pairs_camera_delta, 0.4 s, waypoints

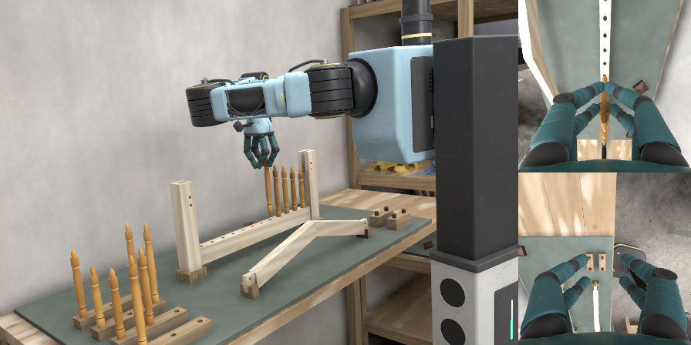R 501 -149 1545, 8 98 18, 72 6 -69, 43, tips 19 -30 131, 19 30 131, -19 30 131, -19 -30 131. L 7 -28 1400, 8 98 18, -72 -6 69, 0, tips 19 6 131, 19 -7 131, -19 -14 132, -19 14 131. Base. Camera 485, -8 -98 -18

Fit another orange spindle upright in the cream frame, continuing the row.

R: position x=+0 y=+0 z=+0 grip=+1 thumb thumb_x=+0 thumb_y=+0 thumb_z=+0 index index_x=+0 index_y=+1 index_z=+0 middle middle_x=+0 middle_y=+1 middle_z=+0 ring ring_x=+0 ring_y=-1 ring_z=+0 | L: position x=+0 y=+21 z=+3 thumb thumb_x=+0 thumb_y=-2 thumb_z=-1 index index_x=+0 index_y=+3 index_z=-1 middle middle_x=+0 middle_y=+6 middle_z=-2 ring ring_x=+0 ring_y=-6 ring_z=-2 | base forward=+0 left=+0 turn_left=+0.0
